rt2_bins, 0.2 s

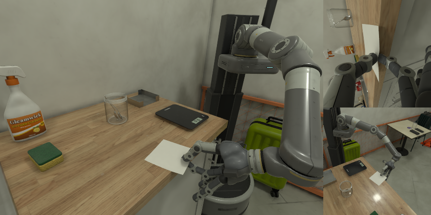R 614 -413 8, -49 -76 -42, 29 31 -90, 0, tips 0 -11 177, 30 110 169, 0 10 179, -30 111 168. Camera 1021 -540 382, -91 7 -41, 6 100 3

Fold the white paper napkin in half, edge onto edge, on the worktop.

0 128 128 128 128 128 128 254 128 128 128 128 125 130 128 128 128 128 127 128
